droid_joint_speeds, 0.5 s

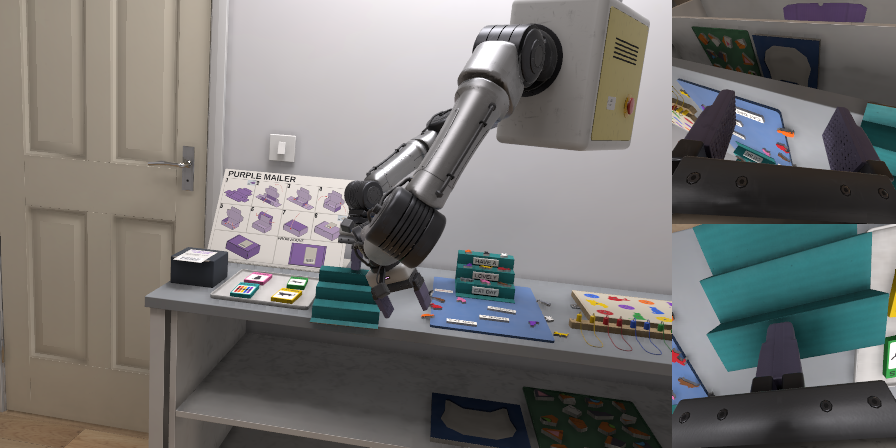R joints 68 -2 -116 71 83 -52 -42, 427 115 868, -10 18 -98, 87 50 0, 0. L joints 1 43 -46 112 60 -77 -34, 229 185 832, -33 -37 -87, 90 16 -41, 82. Torso joints 578. Base. Camera -444 1270 1250, 62 -76 -19, -76 -64 7

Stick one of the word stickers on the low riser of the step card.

[0.00, 0.00, 0.00, 0.00, 0.00, 0.00, 0.00, 0.99, 0.37, -0.23, -0.68, 0.13, -0.70, -0.39, -0.67, 0.12, 0.000, 0.000, 0.000, 0.000]
